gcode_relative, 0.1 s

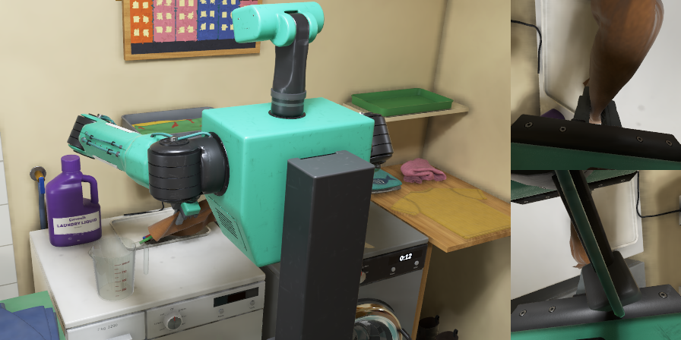R 608 -104 141, 53 20 -82, 84 0 54, 4. L 627 14 99, 50 7 -86, -86 -2 -50, 15. Base. Camera -1005 691 991, 80 -47 -38, -49 -87 5

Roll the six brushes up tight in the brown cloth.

T1 G91 G1 X-9.5 Y-2.3 Z0.5 A0.0 B3.1 C0.0 S5.1
T2 G91 G1 X-11.6 Y-2.7 Z-0.7 A0.2 B2.8 C-0.2 S13.3
